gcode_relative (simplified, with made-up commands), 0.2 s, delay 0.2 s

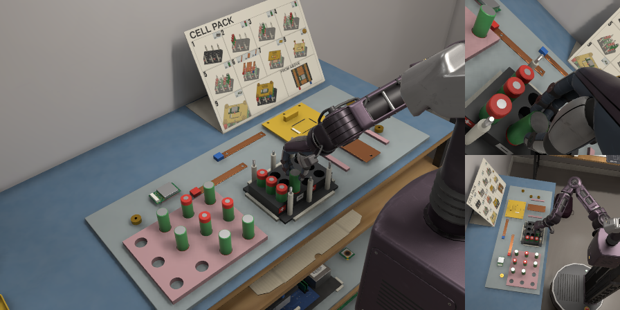R 456 -173 961, 1 3 -100, 100 0 1, 19, tips 12 22 105, 20 54 106, 5 54 105, -8 35 47, -18 35 42. Base. Camera -83 443 1708, 59 -48 -65, -66 -75 -4

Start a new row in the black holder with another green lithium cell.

G91 G1 X0.0 Y0.3 Z-5.4 A0.0 B0.0 C0.0 S4.0
